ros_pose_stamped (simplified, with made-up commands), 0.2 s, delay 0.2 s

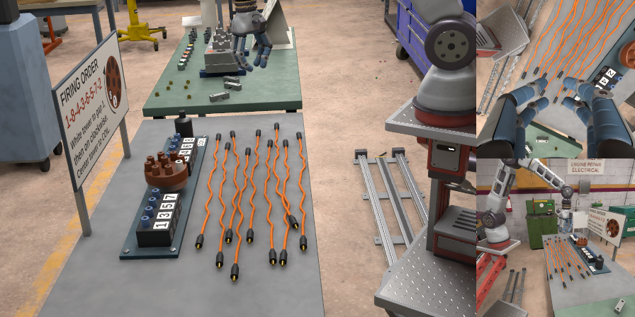R 367 -509 294, 1 7 -100, 90 -43 -2, 24, tips 18 -20 147, 18 20 146, -18 20 146, -18 -20 146. Base. Camera 1684 408 773, -72 -54 -43, -57 82 -8
pose: {position: {x: 0.3665, y: -0.5088, z: 0.2937}, orientation: {x: -0.845, y: -0.533, z: -0.023, w: 0.028}}
gripper: {position: 0.0237}
thumb: {thumb_x: 0.0184, thumb_y: -0.0198, thumb_z: 0.1467}
index: {index_x: 0.0184, index_y: 0.0199, index_z: 0.1464}
middle: {middle_x: -0.0184, middle_y: 0.0199, middle_z: 0.1464}
ring: {ring_x: -0.0184, ring_y: -0.0199, ring_z: 0.1465}
base: {forward: 0.0000, left: 0.0000, turn_left: 0.000}

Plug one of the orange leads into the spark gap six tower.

pose: {position: {x: 0.3204, y: -0.6149, z: 0.2920}, orientation: {x: -0.930, y: -0.368, z: -0.014, w: 0.004}}
gripper: {position: 0.0239}
thumb: {thumb_x: 0.0184, thumb_y: -0.0195, thumb_z: 0.1466}
index: {index_x: 0.0184, index_y: 0.0201, index_z: 0.1461}
middle: {middle_x: -0.0184, middle_y: 0.0201, middle_z: 0.1461}
ring: {ring_x: -0.0184, ring_y: -0.0201, ring_z: 0.1462}
base: {forward: -0.0002, left: -0.0001, turn_left: 0.000}
